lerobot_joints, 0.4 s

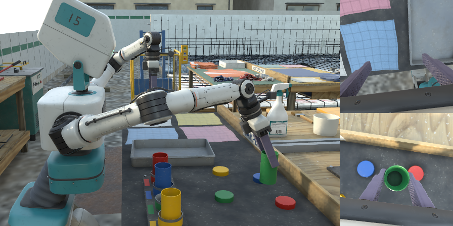R joints 116 30 -113 60 -77 71 -152, 689 -263 124, 42 0 -91, 0 -100 0, 53. L joints 142 58 -102 105 -55 113 -129, 348 293 228, 0 0 -100, 0 -100 0, 128. Torso joints 215. Base. Camera 232 -1326 558, 12 96 -24, 99 -12 0
{"right_j1.pos": 115.9, "right_j2.pos": 29.8, "right_j3.pos": -113.3, "right_j4.pos": 60.1, "right_j5.pos": -77.4, "right_j6.pos": 70.9, "right_j7.pos": -152.2, "right_grip.pos": 42, "left_j1.pos": 141.5, "left_j2.pos": 58.2, "left_j3.pos": -102.3, "left_j4.pos": 105.0, "left_j5.pos": -54.6, "left_j6.pos": 113.1, "left_j7.pos": -128.6, "left_grip.pos": 100, "t1.pos": 215.5, "forward.pos": 0.0, "left.pos": 0.0, "turn_left.pos": 0.0}

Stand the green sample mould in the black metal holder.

{"right_j1.pos": 121.7, "right_j2.pos": 40.2, "right_j3.pos": -114.1, "right_j4.pos": 76.7, "right_j5.pos": -79.8, "right_j6.pos": 72.4, "right_j7.pos": -146.4, "right_grip.pos": 39, "left_j1.pos": 141.6, "left_j2.pos": 58.2, "left_j3.pos": -102.3, "left_j4.pos": 105.1, "left_j5.pos": -54.6, "left_j6.pos": 113.1, "left_j7.pos": -128.6, "left_grip.pos": 100, "t1.pos": 215.5, "forward.pos": 0.0, "left.pos": 0.0, "turn_left.pos": 0.0}
